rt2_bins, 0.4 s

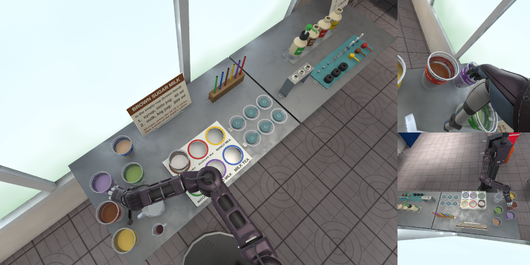R 608 -57 183, -1 0 -100, 95 31 -1, 81, tips 13 -18 99, 18 97 100, 3 98 101, -11 98 97, -23 94 82. Base. Camera 308 -147 1186, 20 -32 -93, -82 -58 2

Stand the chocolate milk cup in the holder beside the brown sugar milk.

0 147 191 126 128 128 120 0 128 128 128 128 128 128 128 128 128 128 128 128 128 128 128 128 128 128
